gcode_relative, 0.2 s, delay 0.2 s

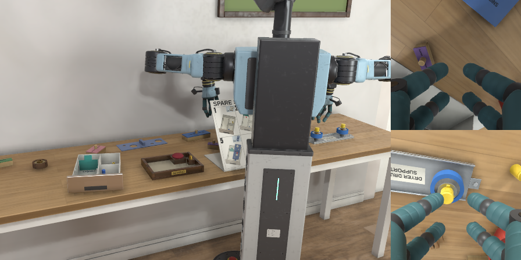R 498 -283 124, 11 13 -99, -62 78 3, 23, tips 19 -20 131, 19 20 131, -19 20 131, -19 -20 131. L 426 240 150, -5 -16 -99, 95 -32 1, 14, tips 18 15 131, 19 -16 131, -19 -15 131, -19 15 131. Base. Camera -1388 211 669, 95 6 -32, 7 -100 2

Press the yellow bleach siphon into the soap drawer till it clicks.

T1 G91 G1 X-21.5 Y26.5 Z-7.2 A-0.1 B-0.7 C0.2 S23.2
T2 G91 G1 X0.0 Y0.0 Z0.0 A0.0 B0.0 C0.0 S14.4
